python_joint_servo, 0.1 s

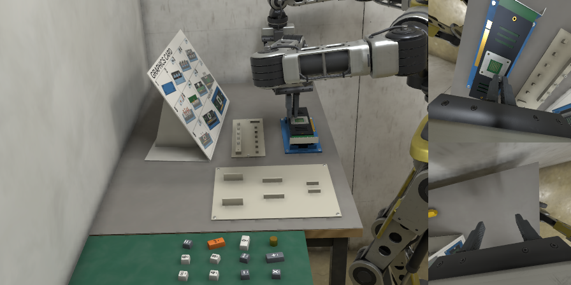R joints 94 32 -98 67 -85 85 -83, 560 -214 121, 0 0 -100, -88 -48 0, 67. L joints 84 29 -96 109 -98 83 -151, 384 69 65, 1 0 -100, 79 61 0, 7. Torso joints 435. Base. Camera -186 1391 722, 48 -75 -46, -86 -51 -7
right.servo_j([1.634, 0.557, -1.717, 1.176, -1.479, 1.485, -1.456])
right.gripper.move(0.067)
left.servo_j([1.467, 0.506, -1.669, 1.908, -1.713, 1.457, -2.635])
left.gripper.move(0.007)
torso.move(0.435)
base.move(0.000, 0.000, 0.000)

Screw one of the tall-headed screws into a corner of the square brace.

left.servo_j([1.465, 0.507, -1.668, 1.910, -1.714, 1.458, -2.617])
left.gripper.move(0.022)
